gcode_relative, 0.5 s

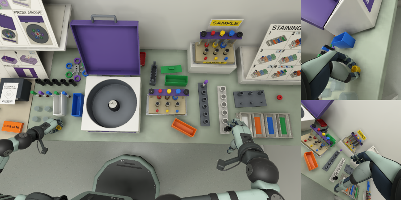R 406 -413 353, 0 0 -100, 100 0 0, 81, tips 13 -10 103, 18 89 104, 3 90 105, -11 90 102. L 375 341 19, 0 -1 -100, -91 42 -1, 18, tips 13 -23 104, 20 -53 106, 5 -53 105, -9 -34 54. Base. Camera 328 -148 1036, 24 3 -97, 13 -99 0

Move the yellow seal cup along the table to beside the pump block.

T2 G91 G1 X12.7 Y-14.0 Z52.5 A0.0 B0.0 C0.0 S2.7
T2 M100 (thumb) 0.5 -1.5 -0.2
T2 M100 (index) 0.4 1.2 -0.5
T2 M100 (ring) 0.0 0.0 -2.9
